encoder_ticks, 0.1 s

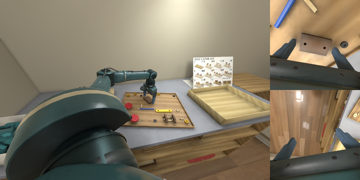R joints 126 22 -104 78 -57 97 -126, 479 -95 334, 0 0 -100, 0 100 0, 110. L joints 69 68 -77 76 84 -82 5, 475 488 27, 0 0 -100, 4 100 0, 100. Torso joints 369. Base. Head 57 34. Camera 77 74 495, 45 69 -57, 84 -54 0
3483,2294,861,2933,1394,3154,615,110,2831,2820,1176,2912,3004,1118,2107,100,369,0,0,2048,2700,2439

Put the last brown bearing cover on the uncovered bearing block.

3483,2294,861,2933,1394,3154,615,110,2822,2817,1175,2909,3003,1128,2107,100,369,0,0,2048,2699,2439
